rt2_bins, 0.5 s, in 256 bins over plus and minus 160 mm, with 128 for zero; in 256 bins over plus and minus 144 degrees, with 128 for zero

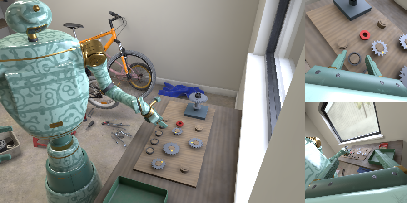R 401 -153 351, 7 99 -7, 98 -9 -19, 110. L 193 543 49, 2 67 -74, 100 -8 -4, 57. Base. Camera 1153 25 919, -75 35 -56, 43 90 0

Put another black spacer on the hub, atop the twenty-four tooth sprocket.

0 128 128 128 128 128 128 0 128 129 118 128 128 128 184 128 128 128
